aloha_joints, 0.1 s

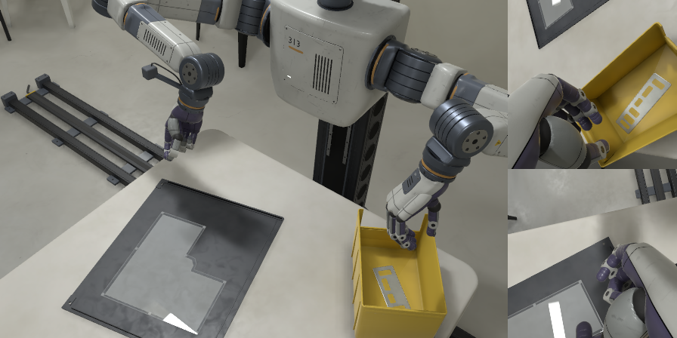R joints 112 36 -105 125 -96 89 44, 486 -130 155, 68 26 -69, -39 -67 -63, 34, tips 15 13 110, 15 80 110, 6 44 74, -10 40 66, -22 39 59. L joints 117 89 -91 120 100 -95 -26, 381 413 225, -7 44 -90, -55 74 40, 19, tips 15 -30 125, 21 -64 125, 4 -64 125, -12 -65 122, -27 -66 110. Torso joints 553. Camera 1018 560 959, -55 -46 -70, -63 77 -1
[2.042, 1.545, -1.591, 2.101, 1.743, -1.666, -0.454, 0.20, 0.015, -0.030, 0.125, 0.021, -0.064, 0.125, 0.004, -0.064, 0.125, -0.012, -0.065, 0.122, -0.027, -0.066, 0.110, 1.952, 0.634, -1.841, 2.178, -1.669, 1.550, 0.763, 0.35, 0.015, 0.013, 0.110, 0.015, 0.080, 0.110, 0.006, 0.044, 0.074, -0.010, 0.040, 0.066, -0.022, 0.039, 0.059, 0.553]

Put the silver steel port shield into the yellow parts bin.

done
